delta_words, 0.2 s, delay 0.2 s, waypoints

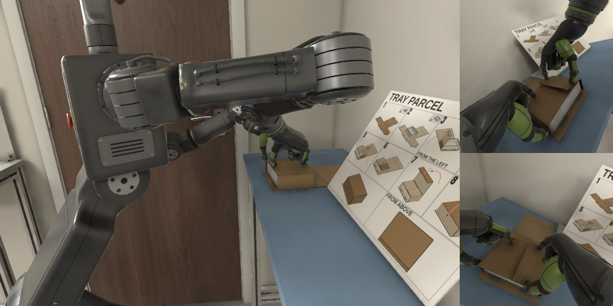R 159 286 782, -3 95 32, 100 0 9, 48, tips 15 4 123, 15 90 124, 6 44 74, -10 40 66, -21 39 60. L 144 308 881, 18 89 -42, -84 36 41, 46, tips 13 -5 123, 15 -89 124, 6 -44 75, -10 -41 66, -22 -39 60. Base. Camera 354, -2 30 95, 100 5 0

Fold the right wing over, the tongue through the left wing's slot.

R down 6 away 1 tipaway 0 close 1t500501500i501499500m500500500r500500500l500500500 L left 5 up 5 away 9 tipaway 0 close 1t500499500i500500500m500500500r500501501l500501499 B500500500
